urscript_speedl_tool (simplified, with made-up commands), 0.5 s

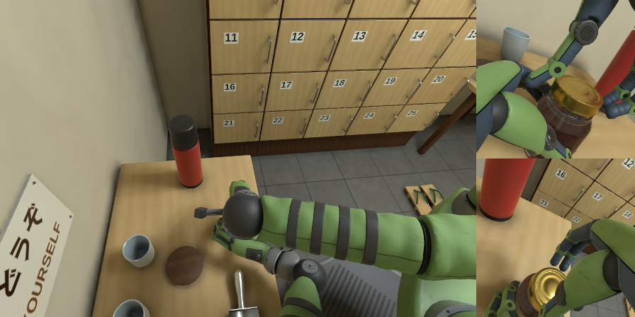R 24 623 298, 0 100 -1, 7 1 100, 80, tips 15 -6 144, 23 89 143, 6 89 144. L 28 689 308, -25 53 81, 97 15 21, 71, tips 15 3 147, 23 -82 144, 6 -83 144. Camera 720, 4 78 62, 100 -5 0

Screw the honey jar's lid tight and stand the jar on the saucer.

right: speedl(in_tool([-0.006, 0.005, 0.005, 0.00, -0.01, -0.62]), a=5)
right: rq_move(73)
right: set_thumb([-0.001, -0.003, 0.000])
right: set_index([0.000, 0.000, 0.000])
right: set_middle([0.000, 0.000, 0.000])
left: speedl(in_tool([0.000, 0.000, 0.000, 0.00, 0.00, 0.00]), a=5)
left: rq_move(135)
left: set_thumb([0.000, 0.000, 0.000])
left: set_index([0.000, 0.000, 0.000])
left: set_middle([0.000, 0.000, 0.000])
